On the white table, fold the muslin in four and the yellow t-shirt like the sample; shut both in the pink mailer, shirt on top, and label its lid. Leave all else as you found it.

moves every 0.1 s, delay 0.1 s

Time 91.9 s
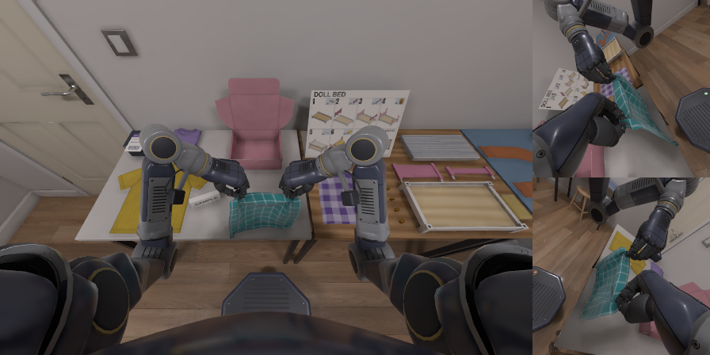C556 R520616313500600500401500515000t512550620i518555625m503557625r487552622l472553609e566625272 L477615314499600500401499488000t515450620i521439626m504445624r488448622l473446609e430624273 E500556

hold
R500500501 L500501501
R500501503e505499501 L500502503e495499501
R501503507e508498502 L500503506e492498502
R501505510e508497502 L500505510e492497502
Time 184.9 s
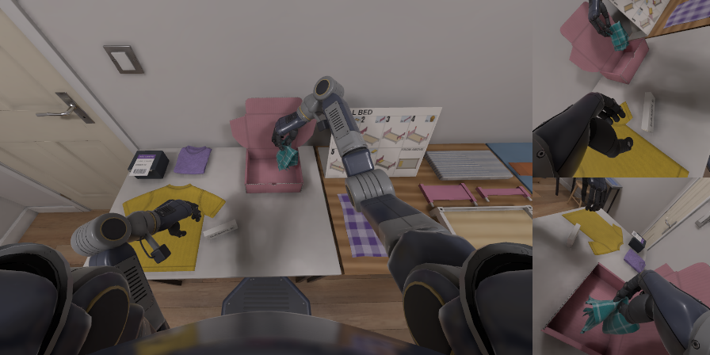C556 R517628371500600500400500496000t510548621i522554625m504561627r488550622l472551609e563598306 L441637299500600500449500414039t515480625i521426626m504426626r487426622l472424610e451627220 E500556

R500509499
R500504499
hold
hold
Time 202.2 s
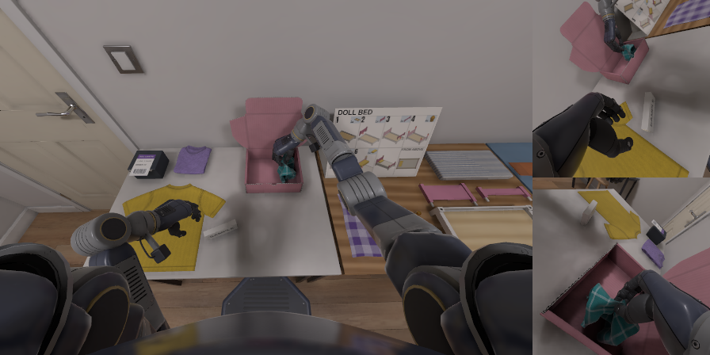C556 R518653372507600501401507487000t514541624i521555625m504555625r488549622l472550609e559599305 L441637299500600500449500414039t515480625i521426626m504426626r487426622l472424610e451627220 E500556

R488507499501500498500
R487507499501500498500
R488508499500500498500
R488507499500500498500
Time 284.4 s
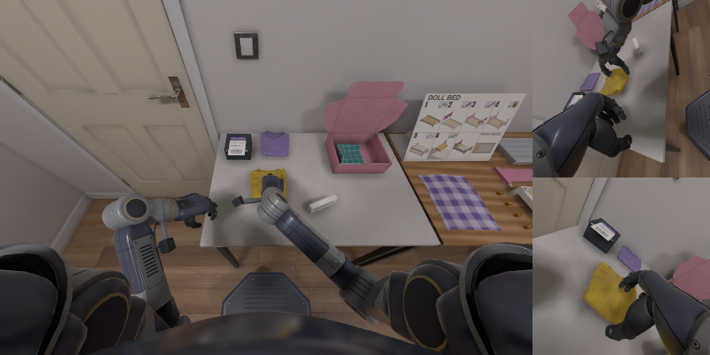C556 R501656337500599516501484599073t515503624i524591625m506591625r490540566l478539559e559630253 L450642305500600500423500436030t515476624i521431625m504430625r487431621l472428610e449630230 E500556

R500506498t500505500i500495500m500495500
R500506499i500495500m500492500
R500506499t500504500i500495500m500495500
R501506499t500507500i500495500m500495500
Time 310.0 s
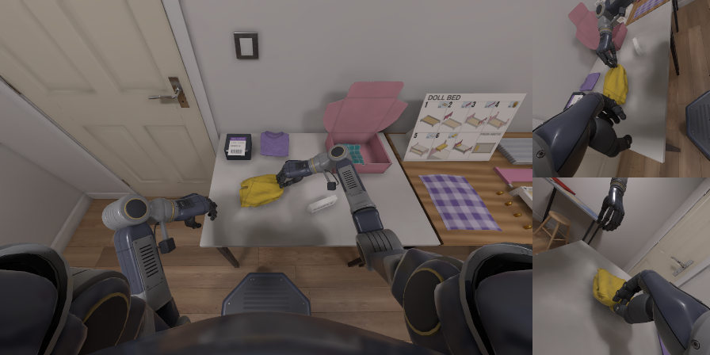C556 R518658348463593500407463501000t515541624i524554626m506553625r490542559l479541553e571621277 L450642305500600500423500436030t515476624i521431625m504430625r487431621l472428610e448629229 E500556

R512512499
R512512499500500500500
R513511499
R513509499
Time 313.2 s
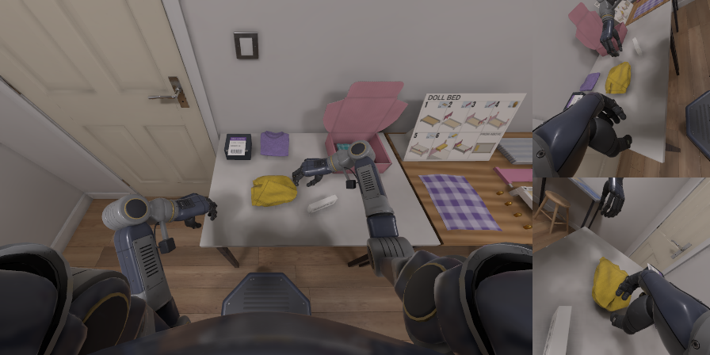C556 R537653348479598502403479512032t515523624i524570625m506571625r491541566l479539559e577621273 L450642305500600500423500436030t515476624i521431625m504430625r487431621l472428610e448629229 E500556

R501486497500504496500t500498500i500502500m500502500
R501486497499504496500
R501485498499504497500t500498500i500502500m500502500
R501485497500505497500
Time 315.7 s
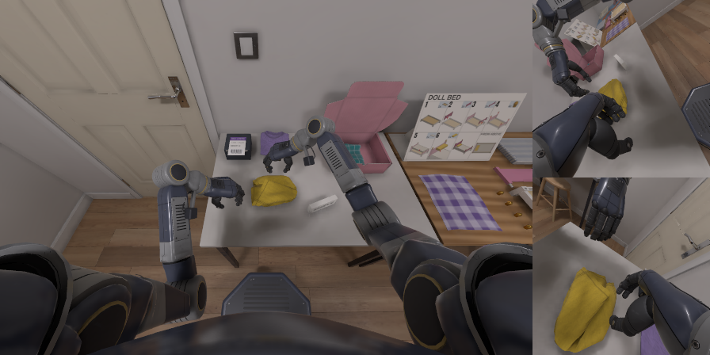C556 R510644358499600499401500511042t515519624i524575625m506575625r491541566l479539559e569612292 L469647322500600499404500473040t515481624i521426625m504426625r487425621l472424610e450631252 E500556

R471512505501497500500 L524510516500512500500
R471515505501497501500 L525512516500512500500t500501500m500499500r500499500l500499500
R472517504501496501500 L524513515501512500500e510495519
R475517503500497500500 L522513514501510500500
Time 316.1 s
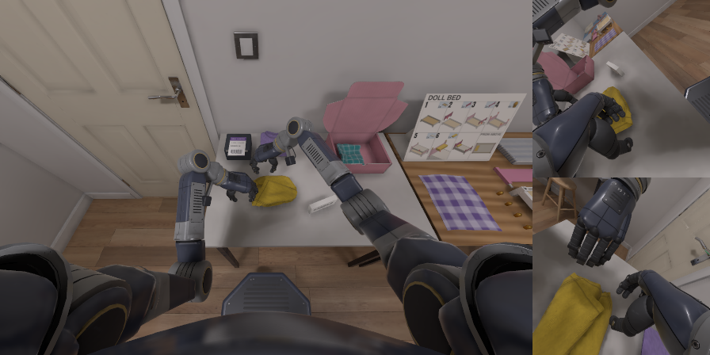C556 R497650361500600500400500505042t514518624i524575625m506575625r491541566l479539559e562608298 L480652330500600499400500491041t514481624i521425625m504425625r487424621l473422610e453629262 E500556

R481513502500498500500 L518510510501508499500
R488508500 L511506505501505499500
R495503499501499501500 L505502501500502500500
R499500499 L502500499
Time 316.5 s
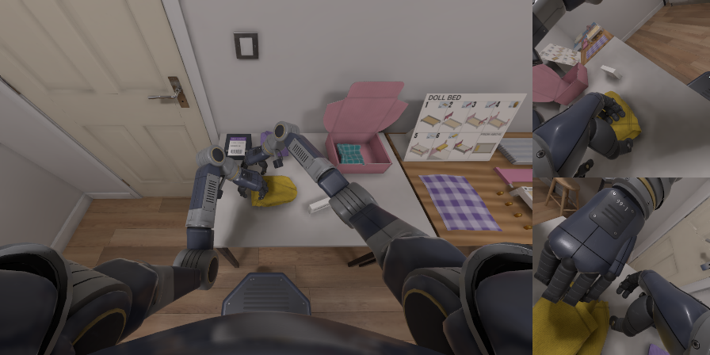C556 R488657362501600499400501502042t514518624i524575625m506575625r491541566l479539559e555606300 L487657335500600500400500504042t514482624i521425625m504424625r487424621l473422610e456627267 E500556

hold
hold
Lt501499500
L499502499t501500500
L499504498501501500500t500499500i500501500m500502500r500502500l500501500
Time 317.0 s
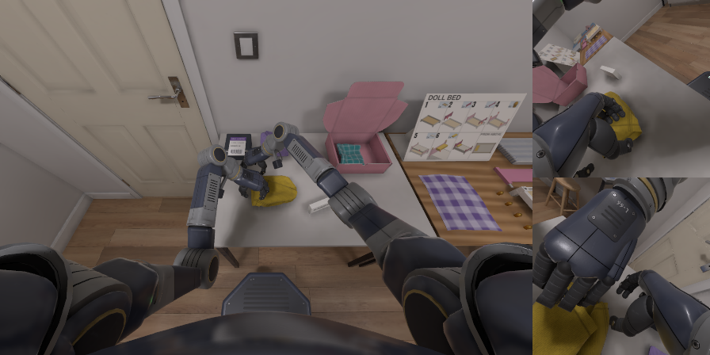C556 R488657362500600500400500501042t514518624i524575625m506575625r491541566l479539559e555606300 L488657335500600500400500504042t515481624i521425625m504424625r487424621l473422610e456627267 E500556

L499505498501502500500t500496500i500502500m500501500
L500505498t500499500i500501500
L500505498500501500500t500497500i500502500m500501500
L500505498500501500500t500501500i500501500l500499500
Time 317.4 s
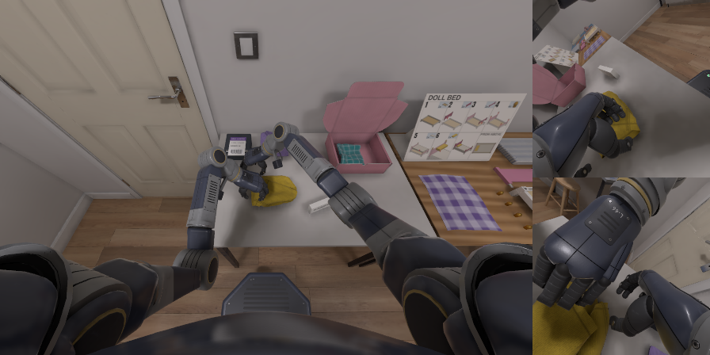C556 R488657362500600500400500501042t514518624i524575625m506575625r491541566l479539559e555606300 L488659335500600501400500506038t515479624i521426625m504426625r487425621l473423610e456627267 E500556

L499505498500501500500t500498500r500501500l500502500
L500505498500502500500t500494500i500503500m500501500
L500505499t500499500i500501500
L500505499500501500500t500502500i500499500
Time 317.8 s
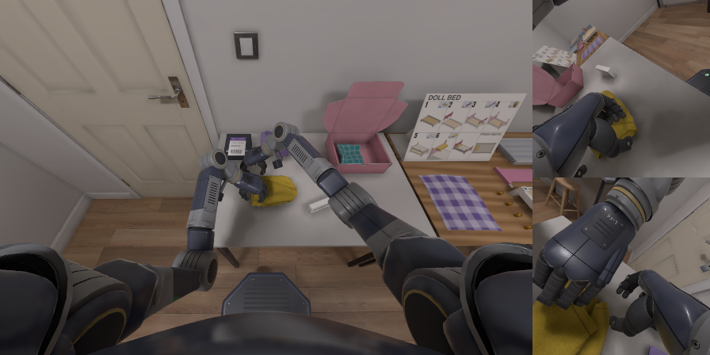C556 R488657362500600500400500501042t514518624i524575625m506575625r491541566l479539559e555606300 L487661334500600500400500508035t515477624i521428625m504427625r487426621l473424610e456627266 E500556

L500505499500501500500
L500505499
L500505499
L500505499
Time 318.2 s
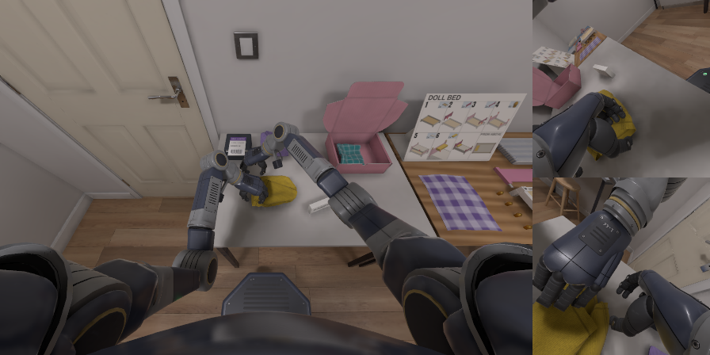C556 R488657362500600500400500501042t514518624i524575625m506575625r491541566l479539559e555606300 L487664334500600500400500509037t515479624i521427625m504427625r487426621l473425610e455627266 E500556

L500505499
L500505499
L500505499
L500505499
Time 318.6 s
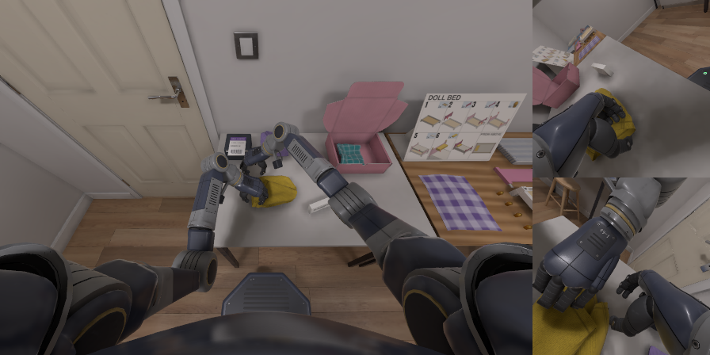C556 R488657362500600500400500501042t514518624i524575625m506575625r491541566l479539559e555606300 L487666334500600500400500509037t515479624i521427625m504427625r487426621l473425610e455628266 E500556

L500505499
L500505499
L500505499
L500504499
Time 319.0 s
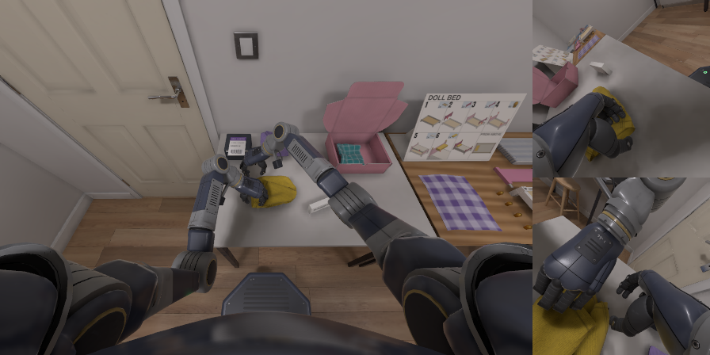C556 R488657362500600500400500501042t514518624i524575625m506575625r491541566l479539559e555606300 L487669334500600500400500509037t515479624i521427625m504427625r487426621l473425610e455628266 E500556

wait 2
Lm501500501
hold
L500501499
Li499500500
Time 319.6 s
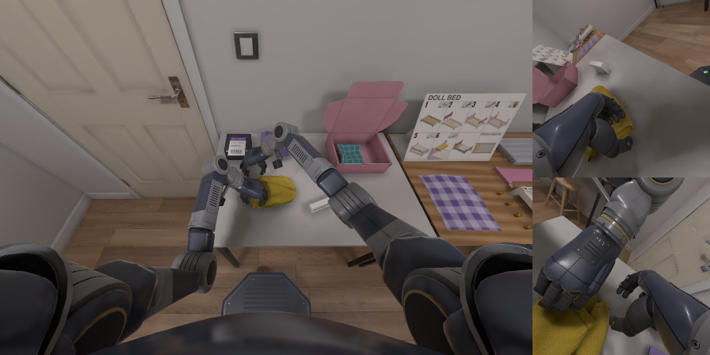C556 R488657362500600500400500501042t514518624i524575625m506575625r491541566l479539559e555606300 L487670334500600500400500509037t515479624i521427625m504428625r487427621l473425610e455628265 E500556

Lm500499500
L500502499
hold
hold
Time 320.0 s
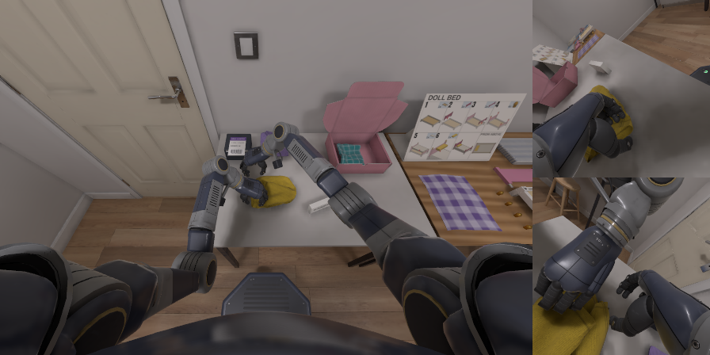C556 R488657362500600500400500501042t514518624i524575625m506575625r491541566l479539559e555606300 L487670334500600500400500509037t515479624i520427625m504428625r487427621l473425610e455628265 E500556

Li500500501m500498501r501500501
hold
L499502499t500499500i501501500m500500501r500506500l500506500
Lt501493499i500504499m500502500
L498501499t500500501i500503499m499500500r499504499l500504500
L497501499t500493499i500506499m500502499r500503500l500503500
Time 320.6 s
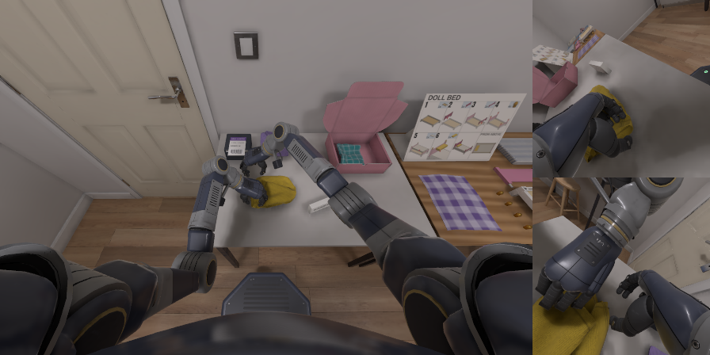C556 R488657362500600500400500501042t514518624i524575625m506575625r491541566l479539559e555606300 L487670334500600500400500509032t515476624i521430625m504428625r488432622l473430610e455628266 E500556

L497501499t500500501i500501500m500502500r500501500l500500499
L497501499t500495499i500501500m500501500r500502500l500502500
Lt501489497i500505499m500503500r500502500
L498501499t500499500i500502500m500504500r500501500l500501500
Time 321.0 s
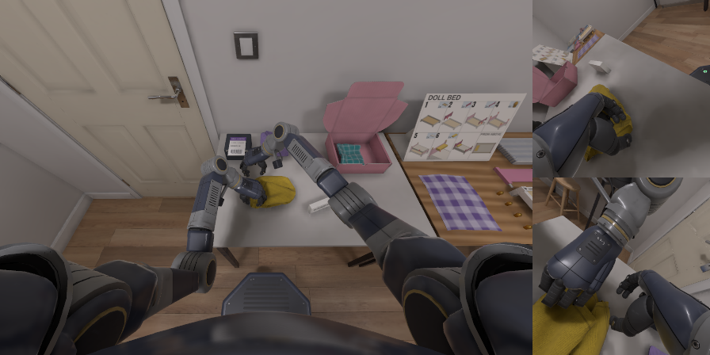C556 R488657362500600500400500501042t514518624i524575625m506575625r491541566l479539559e555606300 L486670334500600500400500509027t515472624i521432625m504429625r487433622l472431609e455628265 E500556

L497501499t499500502i500502501m500504501r500502500l500502500
L497501499500500500500t499503502m500504501r500501500l500501500
L497501500t500499500i500503500m500504500r500503500l500503500
L497501499t500498500m500505500r500502500l500502500
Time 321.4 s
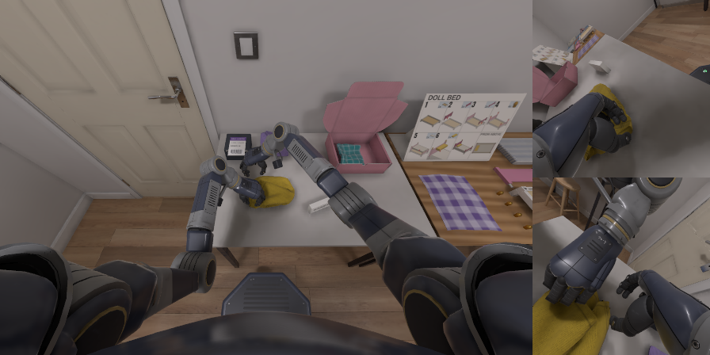C556 R488657362500600500400500501042t514518624i524575625m506575625r491541566l479539559e555606300 L485670334501600501400501509021t515470625i521436625m504433625r487435622l472433609e454628265 E500556

L498501499t501492498i500503499m500501499r500504500l500504500
L498501499t500499500i500501500m500502500r500502500l500502500
L497501499t500498500i500503500m500504500r500503500l500503500
L497501499m500503501
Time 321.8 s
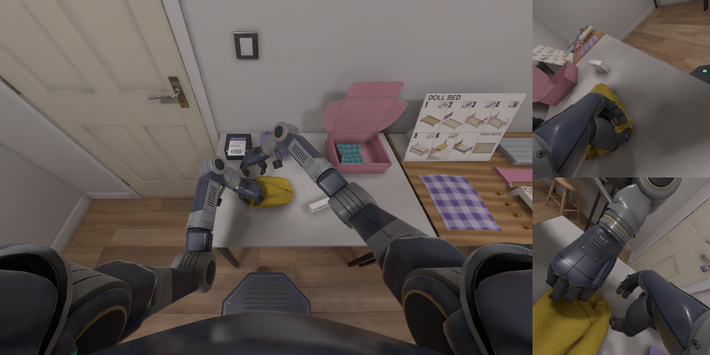C556 R488657362500600500400500501042t514518624i524575625m506575625r491541566l479539559e555606300 L485670334501600500400501509014t516466624i521439625m504435625r487439622l472437609e454628265 E500556

L497502499t500497501i500503501m500504501r500503500l500503500
L497502499m500505500
L497502499t500496500i500504500m500505500r500505500l500506500
L496503499t499494500i500506500m500505500r500505500l500506500
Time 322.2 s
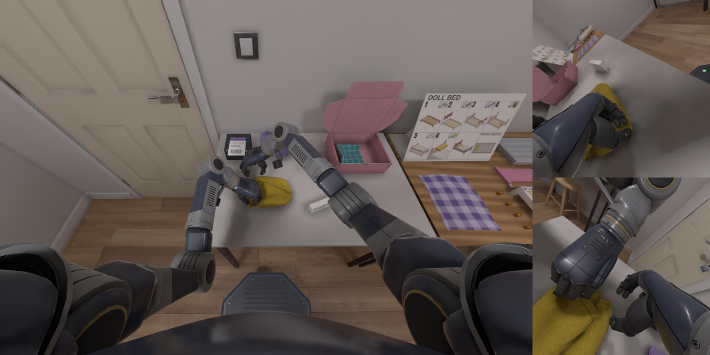C556 R488657362500600500400500501042t514518624i524575625m506575625r491541566l479539559e555606301 L484670335501600501400501510008t516464625i521443626m504440625r487442622l472440609e454628266 E500556

Lm500505500r500505500l501506500
L498502499t500495500i500505500m500504501r500505500l501506500
Lt500493499i500506498m500499500r500505500l500506500
Lt500492499i500507498m500498500r500505500
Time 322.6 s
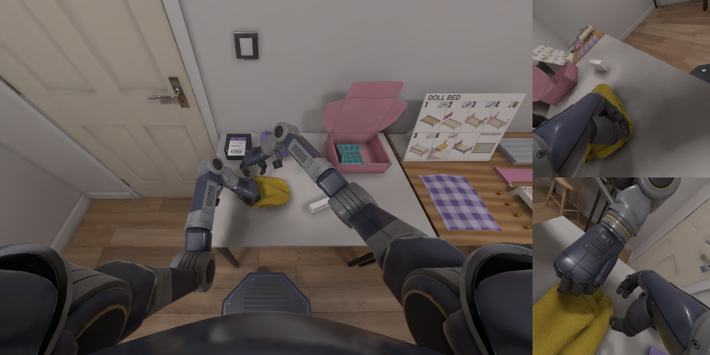C556 R488657362500600500400500501042t514518624i524575625m506575625r491541566l479539559e555606301 L483670335501600501400501510000t515461626i521447626m504445625r487449622l472448610e454628266 E500556

Lt501491497m500502500
Lt503480492i499512496m501506499
Lt504469485i498518492m501509497
Lt505467483i497519491m501508496
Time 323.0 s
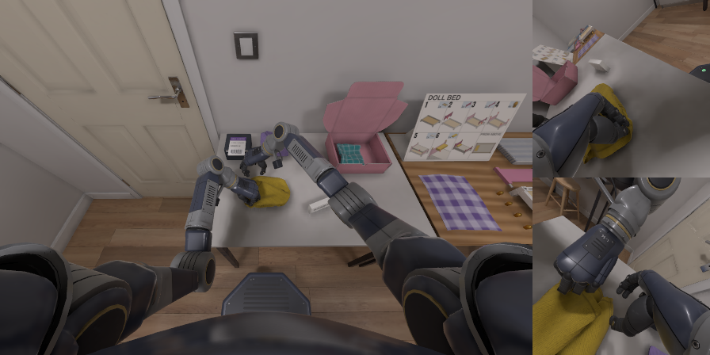C556 R488657362500600500400500501042t514518624i524575625m506575625r491541566l479539559e555606301 L483671335501600501400501510000t513458625i522448626m504446625r487453622l472451610e454628266 E500556

Lt506469484
hold
L499501499
hold
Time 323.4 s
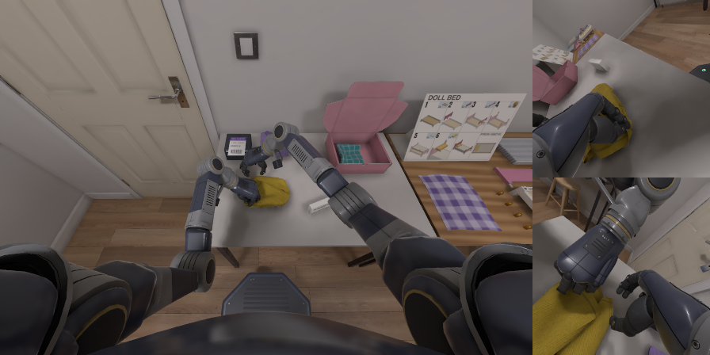C556 R488657362500600500400500501042t514518624i524575625m506575625r491541566l479539559e555606300 L483671335501600501400500509000t513454623i523453624m505445624r487453622l472452610e454628266 E500556

Lt506473486m500509497
hold
L500500499t506476488i497512495m500508498
R500499500 L500499499t505478489i497511495m500507498
R499497500500501500500 L500496499t506479490i498511495
R499495501 L501492498t508480491i501511495
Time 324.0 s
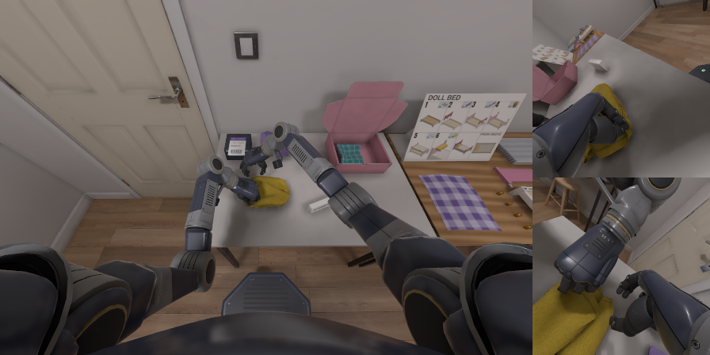C556 R488657362500600500400500501042t514518624i524575625m506575625r491541566l479539559e555606301 L483670335500600500400500509000t509454623i518453625m504445625r487453622l472452610e454628266 E500556

R500494501500502500500 L502489498500500501500t508481492i502510496
R500494501 L502488498m501507497
R499494501500502500500 L502488497t508482492m501507497
R499493502500503500500 L502488497500499500500t507482492
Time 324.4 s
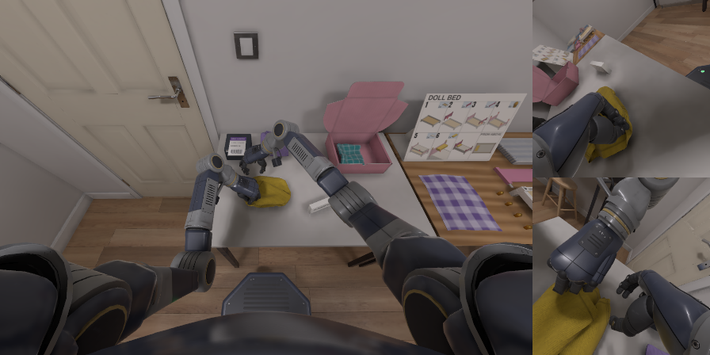C556 R488655363500600500400500503042t514518624i524575625m506575625r491541566l479539559e555605301 L483666334500600500400500509000t510454623i521454624m504444626r487453622l472452610e454628266 E500556

R499493502501503500500 L502488496499498500500
R500494502501503500500 L502488496499498500500t506482493
R500494501500503500500 L502488495500498500500
R500494502500504500500 L503488494500498500500
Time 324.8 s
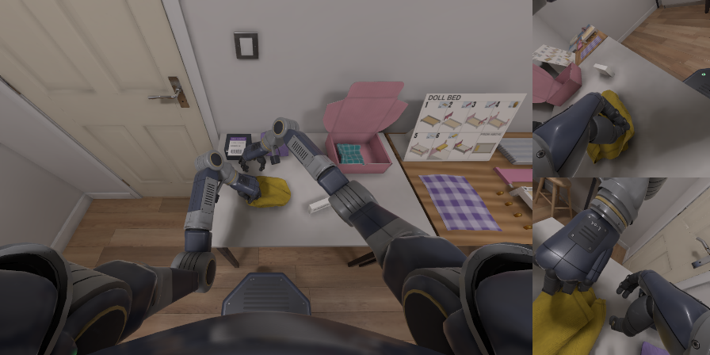C556 R487652364500600500400500508042t514518624i524575625m506575625r491541566l479539559e555605301 L484661333499600500400500507000t511454623i522455624m504444626r487453622l472452610e455628265 E500556

R500493502500504500500 L503489493500498500500
R500493501500504500500 L503489493500498500500
R500494501500504500500 L503490493500498500500
R500495502500503500500 L503490493500498500500
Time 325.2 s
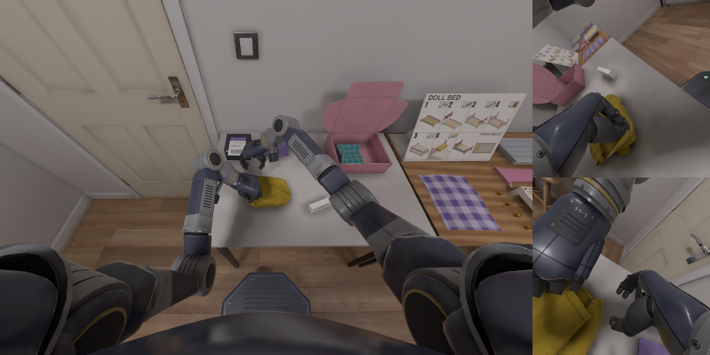C556 R487649366500600500401500514042t514518624i524575625m506575625r491541566l479539559e555605301 L485657331499600500400499504000t511453623i522455624m504444626r487453622l472452610e454628264 E500556

R500494502500503500500 L503491493500498500500
L502493495
R500497499500501500500 L501496497
hold
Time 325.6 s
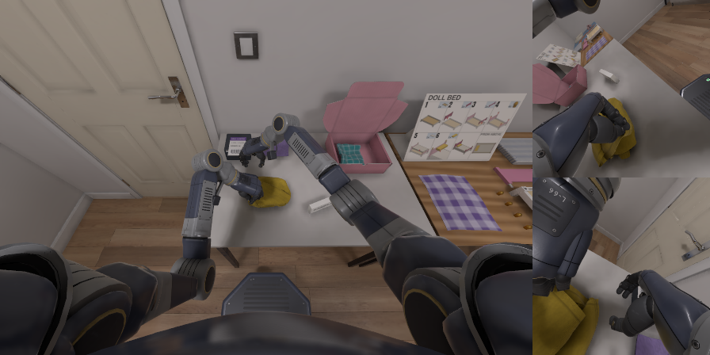C556 R487648367500600500402500518042t514518624i524575625m506575625r491541566l479539559e555604302 L486653328499600500400499502000t511453623i522455624m504444626r487453622l472452610e454629262 E500556

R500499499
hold
L500500499500499500500
hold
hold
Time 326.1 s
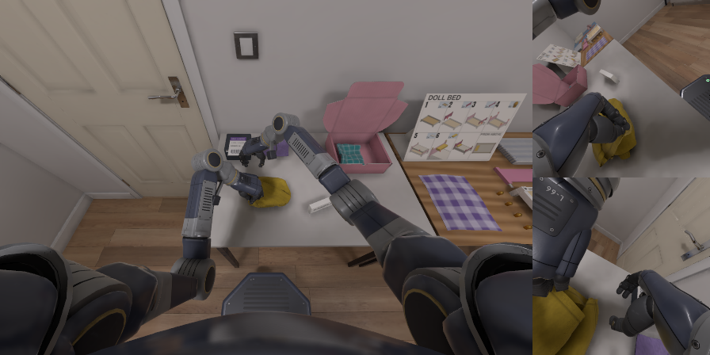C556 R487647367500600500402500518042t514518624i524575625m506575625r491541566l479539559e555604302 L486653328500600500400500501000t511453623i522455624m504444626r487453622l472452610e454629262 E500556

R500499499501502500500 L500499498501500500500
R499499498501505500500 L500499496502500500500
R498500496500508500500 L501499494503500500500
R497500495500510500500 L501498492504499500500
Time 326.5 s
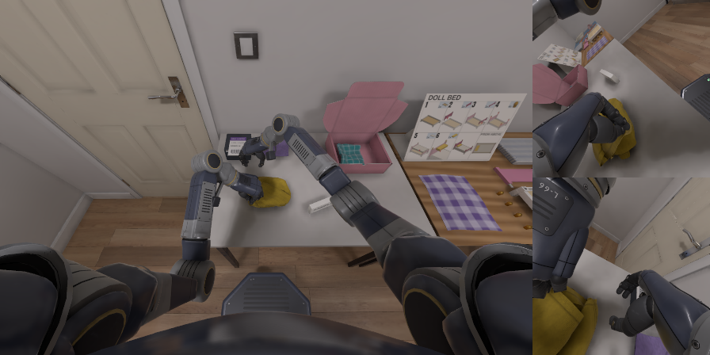C556 R487647367500600500402500521042t514518624i524575625m506575625r491541566l479539559e556605301 L486653327500600501400500501000t511453623i522455624m504444626r487453622l472452610e454629261 E500556

R497500495500512500500 L501499491504498500500
R498501494500513500500 L501499491505498500500
R498501495500514500500 L501499491505499500500
R498501495500514500500e503507493 L501499491505499500500
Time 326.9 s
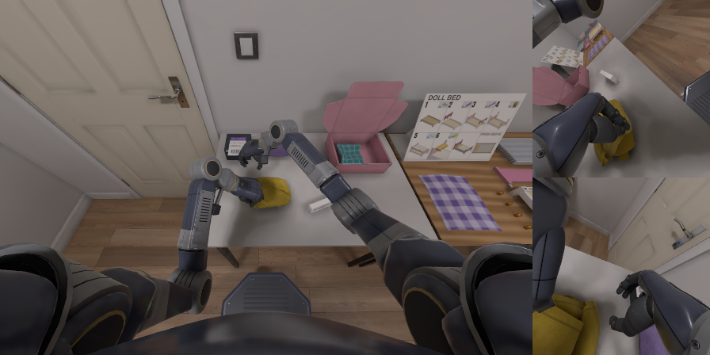C556 R486648365500600500408500538042t514518624i524575625m506575625r491541566l479539559e557609297 L487652325499600507400500499000t511453623i522455624m504444626r487453622l472452610e452630255 E500556

R498501495501514500500e503506494 L501499491505499500500
R498501495501514500500 L501499491505499500500
R498502496500513500500 L501499491505499500500
R498502496500513500500 L501499490505498500500
